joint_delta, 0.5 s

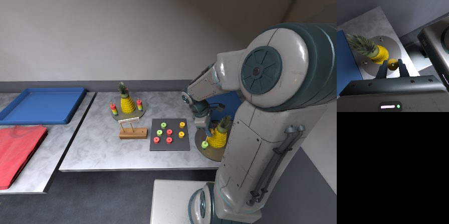R joints 5 10 19 131 -32 62 -35, 363 -31 183, -18 -47 -87, -94 34 0, 29. Torso joints 506. Base. Camera 2 153 715, 67 3 -75, 4 -100 0

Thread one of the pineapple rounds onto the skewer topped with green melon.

R495518497513480473525494 B500500500
